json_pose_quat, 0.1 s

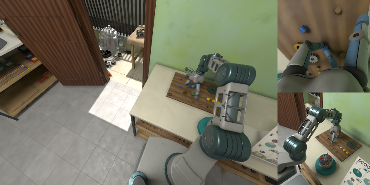R 682 19 832, 0 0 -100, 47 -88 0, 10, tips 0 -13 157, 117 0 145, 0 16 157, -115 0 145. Base. Camera 5 193 1543, 51 23 -83, 41 -91 0
{"arm": {"position": [0.682, 0.019, 0.832], "rotation": [0.001, -0.971, -0.241, 0.002], "gripper": 0.010, "thumb": [0.000, -0.013, 0.157], "index": [0.117, 0.000, 0.145], "middle": [0.000, 0.016, 0.157], "ring": [-0.115, 0.000, 0.145]}, "base": [0.000, 0.000, 0.000]}

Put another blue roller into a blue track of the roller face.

{"arm": {"gripper": 0.000, "thumb": [0.000, -0.010, 0.156], "index": [0.115, 0.000, 0.146], "middle": [0.000, 0.009, 0.154], "ring": [-0.110, 0.000, 0.148]}}
